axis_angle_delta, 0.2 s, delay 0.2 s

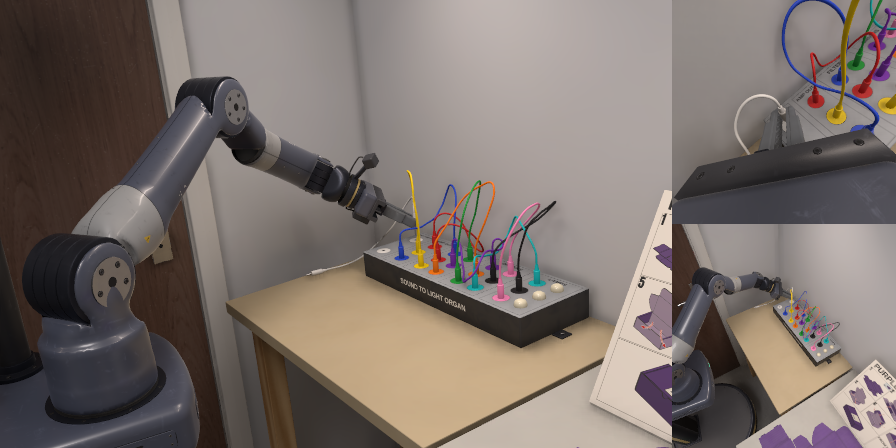R 714 306 100, 78 -30 -55, -37 -93 -1, 9. Base. Camera 61 -956 554, 34 89 -30, 91 -39 -11

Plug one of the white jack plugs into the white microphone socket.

position: 0.1 0.0 -1.2; gripper: 0.0
base: 0.0 0.0 0.0
